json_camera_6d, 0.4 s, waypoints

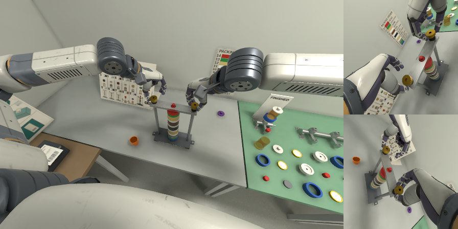R 90 -38 473, 1 62 79, -54 -66 52, 22, tips 15 27 124, 24 64 125, 6 64 126, -10 43 55, -22 42 50. L -66 -85 518, 3 60 80, -75 54 -38, 53, tips 12 -9 124, 24 -77 126, 6 -77 125, -10 -40 66, -21 -39 59. Base. Head 15 51. Camera 654, 0 -63 -78
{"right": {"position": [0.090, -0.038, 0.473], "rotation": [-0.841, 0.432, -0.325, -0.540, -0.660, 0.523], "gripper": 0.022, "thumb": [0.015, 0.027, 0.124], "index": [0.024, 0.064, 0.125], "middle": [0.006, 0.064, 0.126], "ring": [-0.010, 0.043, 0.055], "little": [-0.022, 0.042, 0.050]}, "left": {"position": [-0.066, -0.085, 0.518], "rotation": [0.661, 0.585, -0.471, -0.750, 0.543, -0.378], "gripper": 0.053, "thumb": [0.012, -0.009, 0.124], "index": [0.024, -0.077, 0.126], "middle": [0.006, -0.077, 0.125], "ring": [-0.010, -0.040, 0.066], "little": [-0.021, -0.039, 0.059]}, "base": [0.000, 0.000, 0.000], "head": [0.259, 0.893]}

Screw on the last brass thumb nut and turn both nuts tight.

{"right": {"position": [0.091, -0.039, 0.474], "rotation": [-0.975, 0.182, -0.124, -0.220, -0.768, 0.601], "gripper": 0.007, "thumb": [0.017, 0.046, 0.119], "index": [0.022, 0.053, 0.122], "middle": [0.006, 0.054, 0.123], "ring": [-0.010, 0.043, 0.055], "little": [-0.022, 0.042, 0.050]}, "left": {"position": [-0.062, -0.090, 0.523], "rotation": [0.659, 0.586, -0.472, -0.752, 0.542, -0.376], "gripper": 0.031, "thumb": [0.012, -0.021, 0.124], "index": [0.024, -0.077, 0.126], "middle": [0.006, -0.077, 0.126], "ring": [-0.010, -0.040, 0.066], "little": [-0.021, -0.039, 0.059]}, "base": [0.000, 0.000, 0.000], "head": [0.259, 0.892]}
